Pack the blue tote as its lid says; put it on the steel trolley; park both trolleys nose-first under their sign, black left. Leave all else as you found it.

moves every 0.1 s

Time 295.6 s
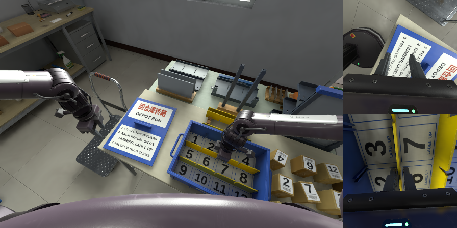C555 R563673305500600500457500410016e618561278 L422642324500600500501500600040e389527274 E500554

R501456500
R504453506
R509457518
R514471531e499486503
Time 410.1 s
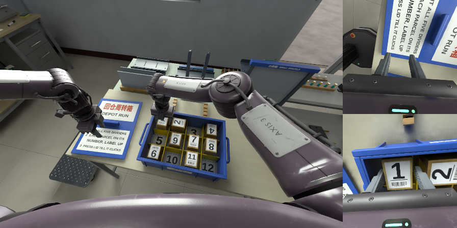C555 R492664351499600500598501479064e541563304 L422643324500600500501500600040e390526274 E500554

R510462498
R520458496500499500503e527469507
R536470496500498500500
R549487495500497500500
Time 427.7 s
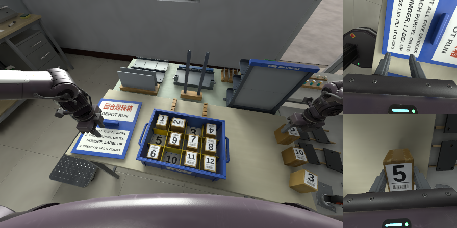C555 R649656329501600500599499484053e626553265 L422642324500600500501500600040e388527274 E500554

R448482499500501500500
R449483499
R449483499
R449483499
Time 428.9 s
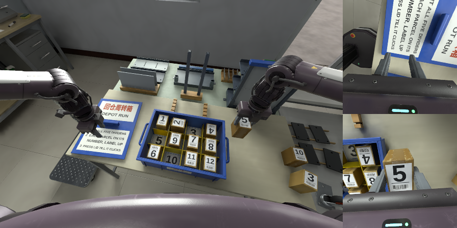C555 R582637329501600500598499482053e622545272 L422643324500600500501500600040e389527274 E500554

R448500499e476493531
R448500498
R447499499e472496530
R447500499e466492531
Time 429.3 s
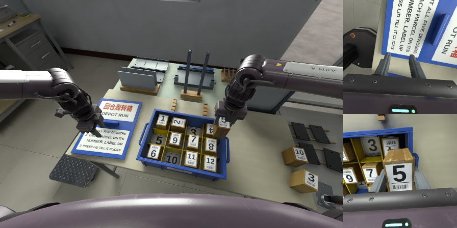C555 R558637329501600500598499481053e611542285 L422642324500600500501500600040e389527274 E500554

R448500499e465495529
R449500499500501501500e462500527
R448501498e460502525
R448500499
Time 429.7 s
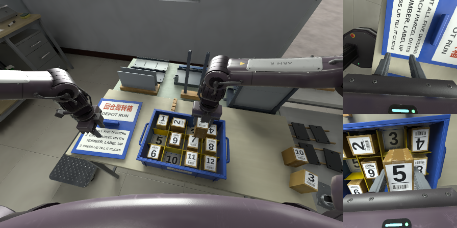C555 R535637329501600500598499480053e595541297 L422642324500600500501500600040e389527274 E500554

R449500499e455499520
R449500499e450495517
R449500499500501500500e449498514
R449500499e453502510
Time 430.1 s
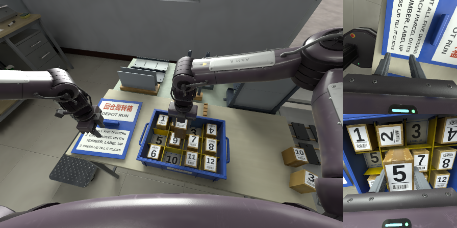C555 R512638329501600499598499479053e575540305 L422643324500600500501500600040e389527274 E500554

R449500498
R450500499
R459499499
R470499499
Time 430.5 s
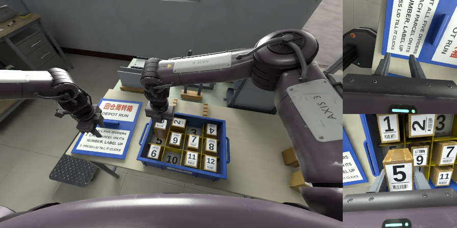C555 R491638329501600499598499479053e555542306 L422642324500600500501500600040e389527274 E500554

R485499498
R497499498
R502499499
hold
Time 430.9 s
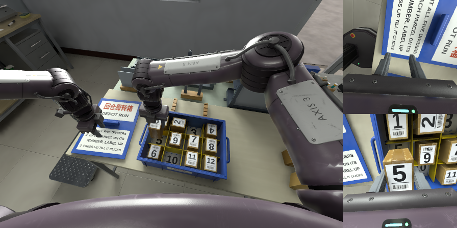C555 R486638329500600499598499479053e551543306 L422642324500600500501500600040e389526274 E500554

hold
hold
R501499499
R503500500
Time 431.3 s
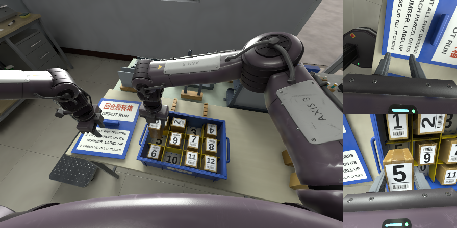C555 R486638329501600499598499479053e551543306 L422642324500600500501500600040e389527274 E500554

hold
hold
hold
hold
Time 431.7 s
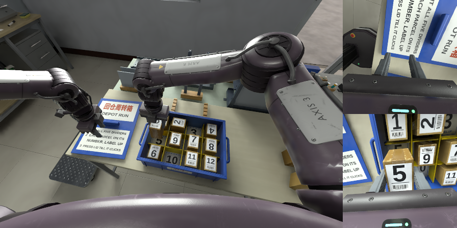C555 R487639330501600499598499479053e552543306 L422642324500600500501500600040e389527274 E500554

R502511498501500500500
R503525498
R502537499
R502543500
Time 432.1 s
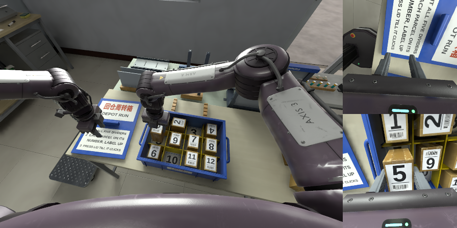C555 R487651330501600500598499479053e550549307 L422642324500600500501500600040e389527274 E500554

R501543499
R501537499
R501526498
R501516498501501501510
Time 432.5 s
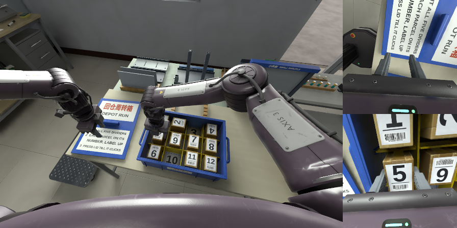C555 R487666330500600500598500479053e547559306 L422642324500600500501500600040e389527274 E500554

R501507499500501501509
R502501499500500500500
hold
hold
hold
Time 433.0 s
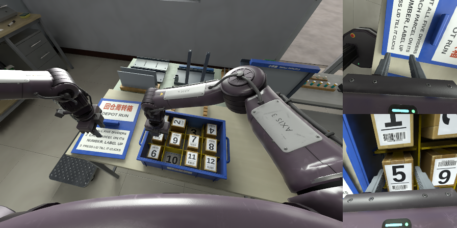C555 R487668330500600500598500479062e547560306 L422642324500600500501500600040e389527274 E500554

R501499499
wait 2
R501487499
R502474499e503482502
R509463498
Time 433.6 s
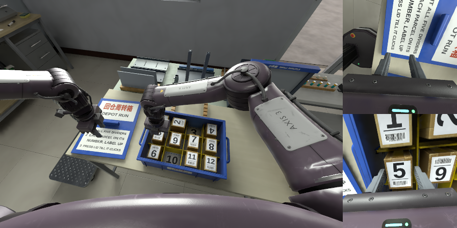C555 R487662330500600500598500478062e548556306 L422642324500600500501500600040e389527274 E500554

R519460495500500500510
R535472493
R547487492
R552497492
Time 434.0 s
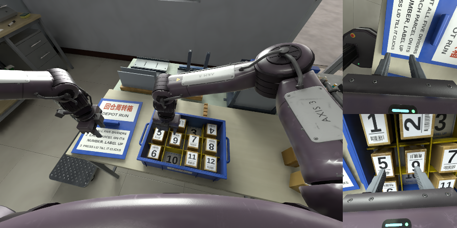C555 R501650327500600501598500478062e565548307 L422643324500600500501500600040e390527274 E500554

R553500492
R553501491e544494490
R552501490e543493487
R552501491e542495484
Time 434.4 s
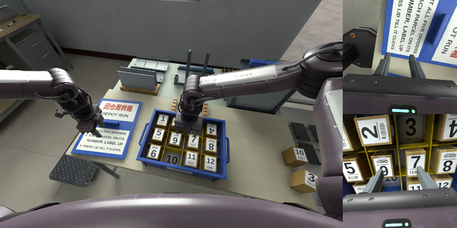C555 R524651324500600501598500478072e585545302 L422642324500600500501500600040e389527274 E500554

R552501491e541496481
R553501491e540497478
R553501491
R553501492e541507470
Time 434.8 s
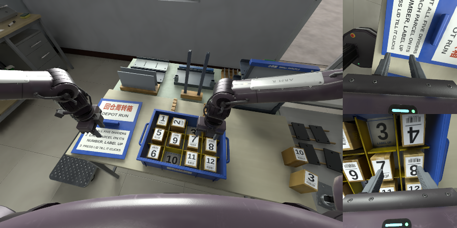C555 R547651320500600500598500478072e604543292 L422642324500600500501500600040e389527274 E500554

R552502491e539511467
R552502490e536512464
R552500492500501500500
R553501492
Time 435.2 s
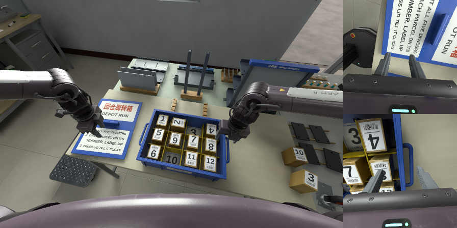C555 R570652317500600500598500478072e620548275 L422642324500600500501500600040e389527274 E500554

R552502491
R552501491e520509462
R551500492
R552501491
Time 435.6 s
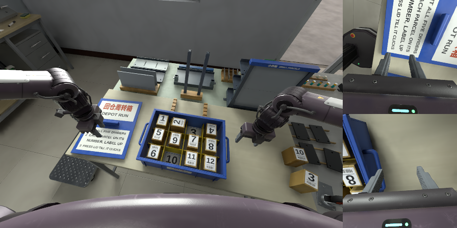C555 R593652313500600500597500478072e629550257 L422642324500600500501500600040e388527274 E500554

R551501492
R552501491
R551500491
R551500491
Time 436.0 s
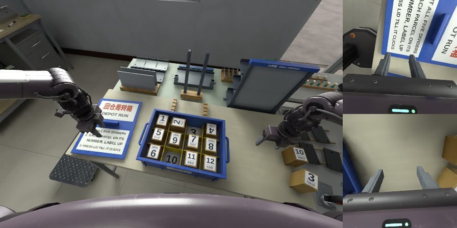C555 R616653310499600500597501478072e633552244 L422642324500600500501500600040e388527274 E500554

R551501492
R551501492
R551501491
R551500491
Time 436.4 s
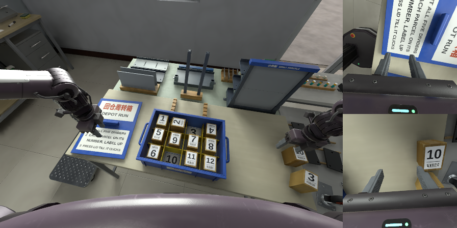C555 R639654306499600500597501478072e633554239 L422642324500600500501500600040e388527274 E500554

R548500492
R540500493
R529500495
R515499497
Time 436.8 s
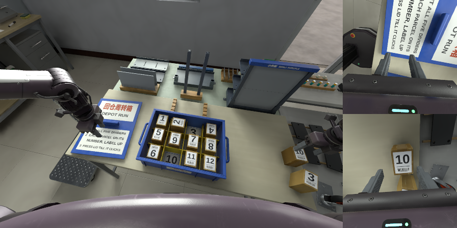C555 R657654303499600500597501478072e633554240 L422642324500600500501500600040e388527275 E500554

hold
hold
hold
hold
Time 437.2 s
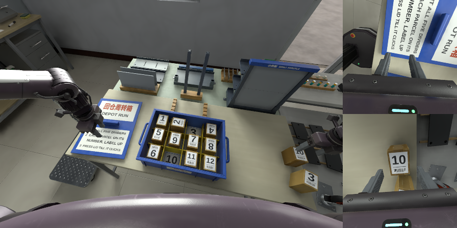C555 R658654303500600500597500478072e633554240 L422642324500600500501500600040e388527275 E500554

hold
R498499499
R497499499
hold
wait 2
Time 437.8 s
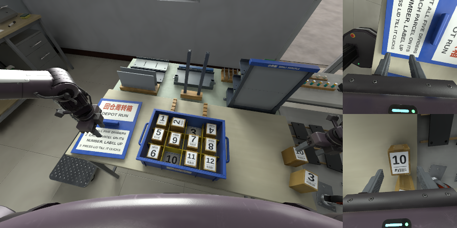C555 R658654303500600500597500478072e633554240 L422642324500600500501500600040e388527275 E500554

R499507500
R499516501
R500522501
R500524500
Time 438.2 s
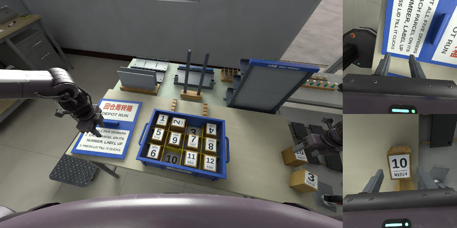C555 R658661304500600500597500478072e633554244 L422642324500600500501500600040e388527275 E500554

R499522499
R498517499
R499509499
R499502498500500499500
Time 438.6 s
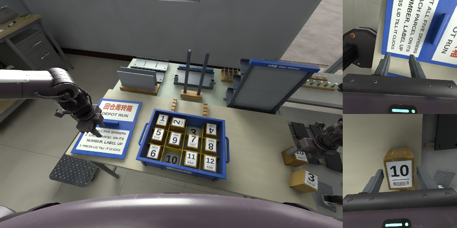C555 R658669304500600500597500478072e632556248 L422642324500600500501500600040e388527274 E500554

R499499499
R499498499500500500478
hold
hold
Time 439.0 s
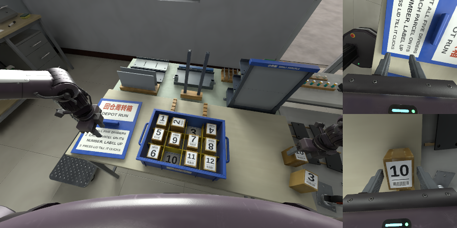C555 R658669304500600500597500478072e632556248 L422642324500600500501500600040e388527274 E500554

hold
hold
R499499499
hold
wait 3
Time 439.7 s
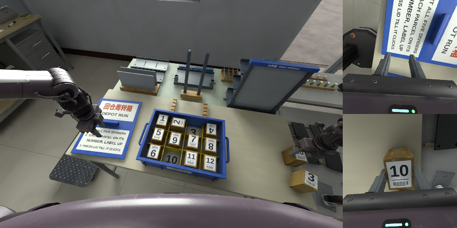C555 R658669304500600500597500478055e632556248 L422642324500600500501500600040e388527274 E500554

R498487499
R493475499
R478471499
R462473499
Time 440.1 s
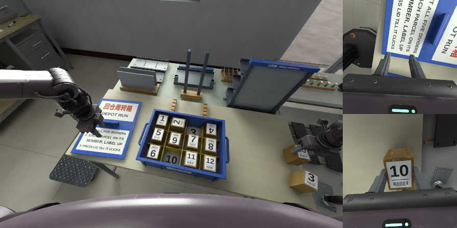C555 R653661303500600500597500478055e632554242 L421642324500600500501500600040e388527274 E500554

R453477499
R449481499
R449483499
R449482499
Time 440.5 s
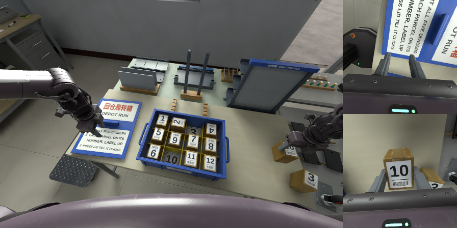C555 R632652304501600500597499478055e633554236 L422642324500600500501500600040e388527275 E500554

R449483498
R449483498
R449482499
R449482499
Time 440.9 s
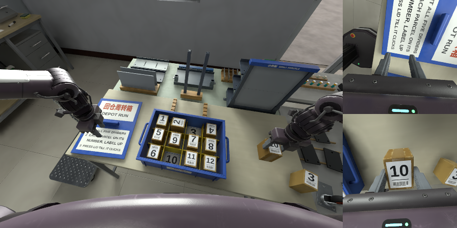C555 R610645304501600500597500478055e633553238 L422642324500600500501500600040e388527275 E500554

R449483499e498495523
R449484499e496492528 Le502500503
R449487499
R448490499
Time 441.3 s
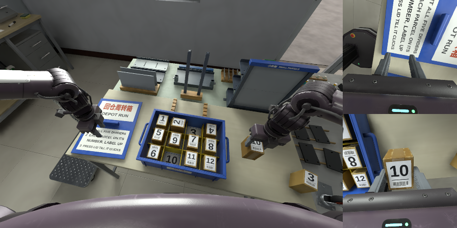C555 R587638304501600500597499478055e632551249 L422642324500600500501500600040e389527275 E500554

R447495498
R446498498e480489548
R446500498e474486551
R447500499e471488549
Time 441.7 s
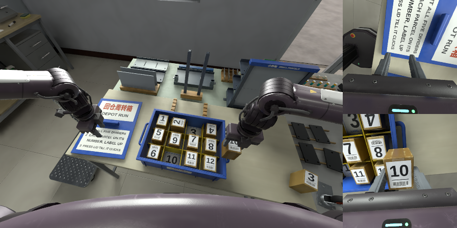C555 R564637303501600500597499478055e624546269 L422642324500600500501500600040e389527274 E500554

R447500498e464487548
R448500498e458488546
R448500499
R447501499
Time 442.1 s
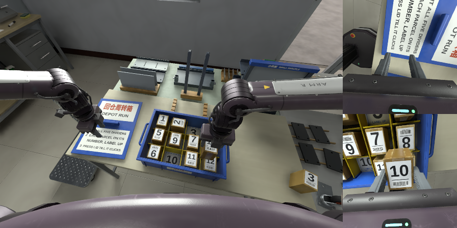C555 R540638303501600500597499478055e607542289 L422643324500600500501500600040e389527274 E500554

R447500499e450495533
R448500498501499500500e446489528
R448500498e447496523
R450500498e451501517
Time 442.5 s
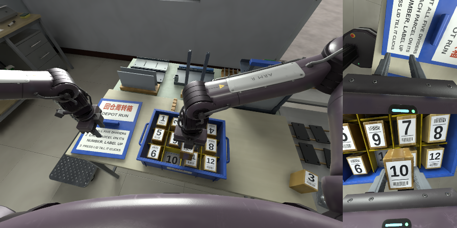C555 R517639303501600500598499478055e584540302 L422642324500600500501500600040e389527274 E500554

R459500498
R471500499500500501500
R485499499
hold
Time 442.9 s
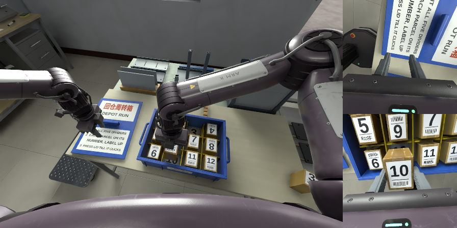C555 R503638303501600500598499478055e571541306 L422642324500600500501500600040e390526274 E500554

hold
hold
hold
hold
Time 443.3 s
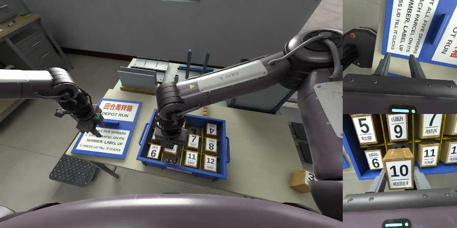C555 R503638303500600500598500478055e570541306 L422642324500600500501500600040e389526274 E500554

R502500499
hold
hold
R502499499
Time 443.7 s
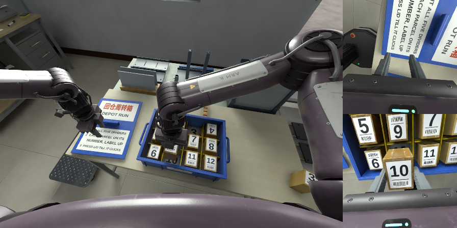C555 R503639303500600500598500478055e571541306 L422642324500600500501500600040e389526274 E500554

hold
hold
R501511498
R501525497
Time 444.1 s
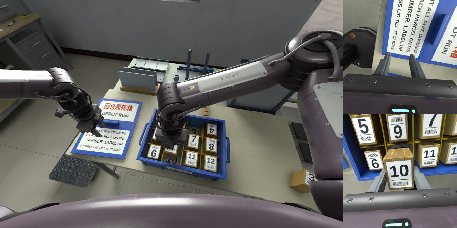C555 R504641303501600500598500478055e571542306 L422642324500600500501500600040e389526274 E500554

R502537497
R502544498
R501544499500499501500
R501538499e490522500
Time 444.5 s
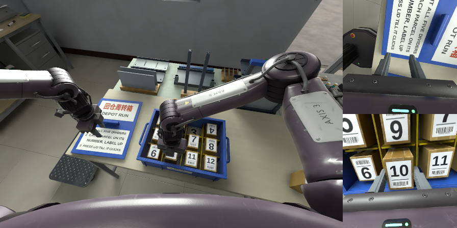C555 R504659303500600500598500479055e568553307 L422642324500600500501500600040e389526274 E500554

R501527499
R501517498500500500510
R501508498500500500509
hold
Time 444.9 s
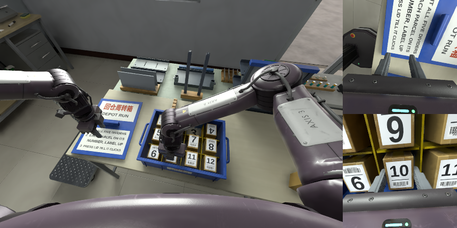C555 R504669303500600500598500479061e566559307 L422643324500600500501500600040e389527274 E500554

hold
hold
hold
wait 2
R501487499
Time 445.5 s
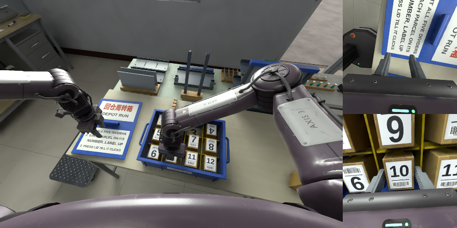C555 R504669302500600500598500479064e566559307 L422643324500600500501500600040e389527274 E500554

R502473499
R508462498501502500500
R518459496500503500508
R533471493500504500500
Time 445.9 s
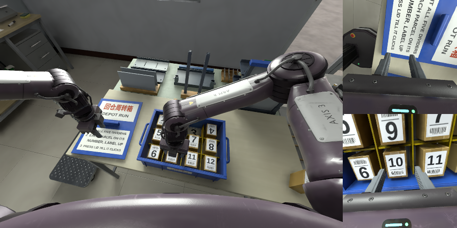C555 R508654302500600500597500477064e573550306 L422643324500600500501500600040e390527274 E500554

R547486491500505500500e543486488
R553497490500504500500
R553500490500503500500
R553501490499503500500
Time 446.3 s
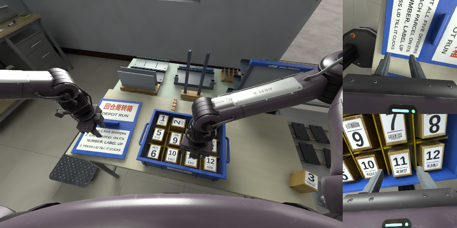C555 R529650298500600501596500471072e594546299 L422642324500600500501500600040e389527274 E500554

R552502490499504500500
R552502490500504499500
R553502490500503499500e548505455
R553502489500503500500e545510448
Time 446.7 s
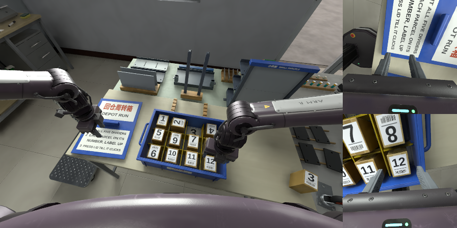C555 R552651294500600500594500466072e616547281 L422643324500600500501500600040e389527274 E500554

R553502489500504500500e542513439
R553501490500504500500
R553501490500503499500
R552501490500503499500
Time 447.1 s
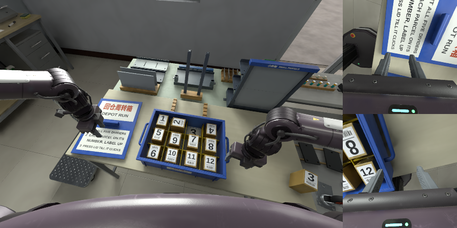C555 R575652290500600500592500461072e631552253 L422642324500600500501500600040e388527275 E500554

R552501490500503499500
R552501490500504500500
R553501490500504500500
R552502489500503499500
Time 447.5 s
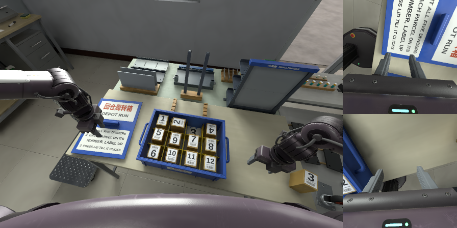C555 R598653286499600500590500456072e633556227 L422642324500600500501500600040e389527275 E500554

R552502489500503499500
R552501490500503499500
R552501490500503500500
R551501490500504500500
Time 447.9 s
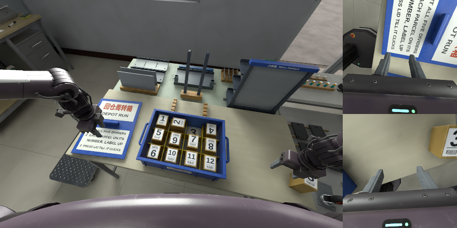C555 R622654281499600500588500452072e631556214 L422642324500600500501500600040e389527275 E500554

R551501491501504499500e497502490
R551501490500503499500e498502493
R549501490500503500500
R541500492500503500500
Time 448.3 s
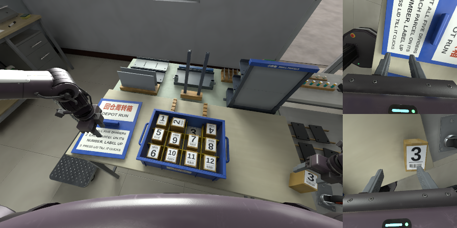C555 R644655277499600500585501447072e630557211 L422642324500600500501500600040e388527275 E500554

R530500494500502499500
R515500497
hold
hold
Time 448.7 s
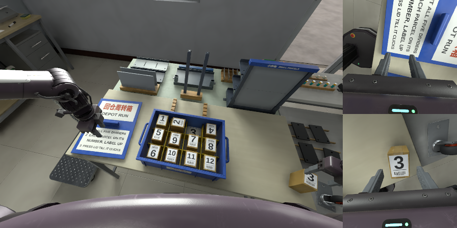C555 R652655276500600500584500446072e630556212 L422642324500600500501500600040e388527275 E500554

hold
hold
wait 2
R498498499
hold
